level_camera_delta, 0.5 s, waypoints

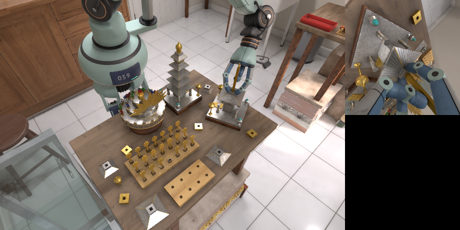R 208 532 577, -30 77 -57, -38 -64 -67, 27, tips 0 29 102, 17 7 148, -16 8 148. Base. Camera 655, -2 76 65, 100 3 0

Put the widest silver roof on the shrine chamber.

R500531500500500500486t500500500i488498495m511498495 B500500500
